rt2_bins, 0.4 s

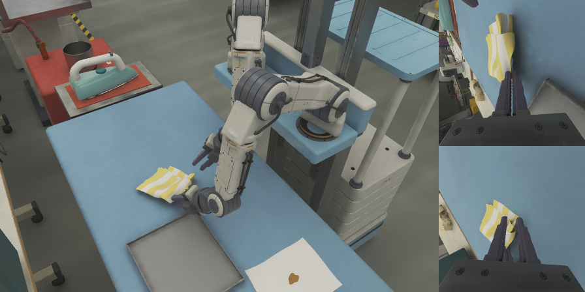R 602 28 907, 31 -45 -83, -57 61 -55, 18. L 714 79 863, 21 -74 -64, -30 57 -76, 2. Camera 969 710 1745, -39 -60 -70, -84 54 0

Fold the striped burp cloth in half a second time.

0 128 111 138 165 160 163 197 128 128 128 128 128 128 255
